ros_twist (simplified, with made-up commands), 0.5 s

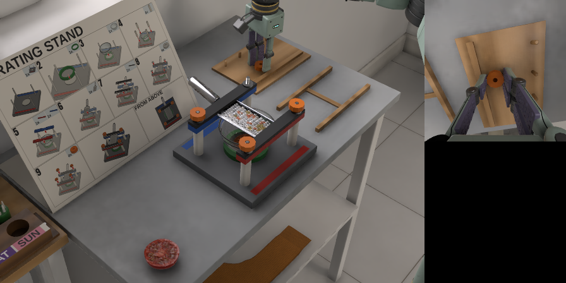R 762 49 35, 0 -1 -100, 100 9 0, 29. Base. Camera -204 772 882, 63 -38 -68, -51 -86 0

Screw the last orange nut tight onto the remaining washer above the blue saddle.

twist: {linear: {x: -0.006, y: 0.005, z: 0.100}, angular: {x: 0.01, y: 0.01, z: 0.09}}
gripper: {position: 0.000}
cmd_vel: {linear: {x: 0.000, y: 0.000}, angular: {z: 0.000}}
